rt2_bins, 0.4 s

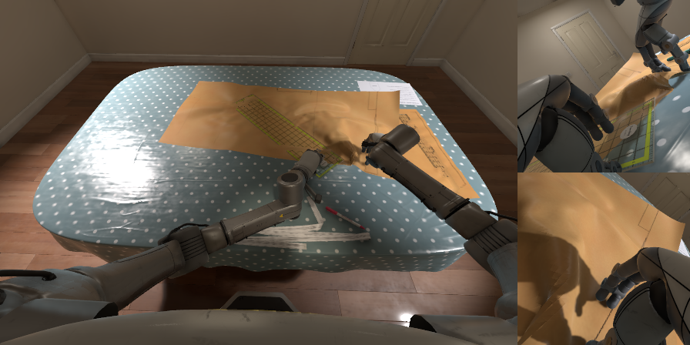R 705 -421 16, 2 -3 -100, 98 -22 3, 48, tips 13 18 134, 25 83 135, 6 83 135, -10 43 71. L 635 -197 30, 50 -28 -82, -71 41 -57, 33, tips 14 -26 134, 25 -75 135, 7 -75 135, -11 -44 71. Camera 127 1 663, 59 2 -80, 3 -100 0

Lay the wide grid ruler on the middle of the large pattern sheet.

0 128 128 128 128 128 128 116 128 128 128 128 128 128 128 128 128 128 128 128 136 124 128 128 128 128 183 128 127 128 128 128 128 128 128 128 128 128 128
